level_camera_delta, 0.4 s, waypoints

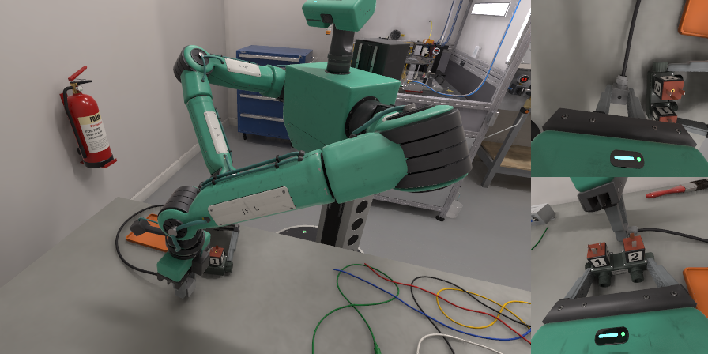R -124 526 475, -11 46 -88, -99 0 12, 100. L -153 515 380, -12 99 4, 36 0 93, 27. Camera 547, 2 53 85, 100 -3 0

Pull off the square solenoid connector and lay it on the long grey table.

R500500500500500500490 L500515500500500500540
